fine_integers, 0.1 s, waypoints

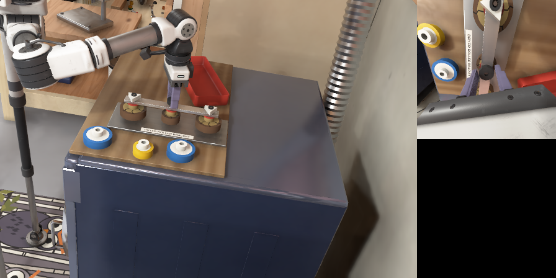R 706 -142 100, 0 0 -100, -32 95 0, 37. Base. Camera 784 -1221 773, 3 81 -59, 99 7 15
70640,-14196,10028,-5134,30968,-46,3746,0,0,0

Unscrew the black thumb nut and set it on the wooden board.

70728,-14197,10034,-3290,31219,-51,3746,9,19,1
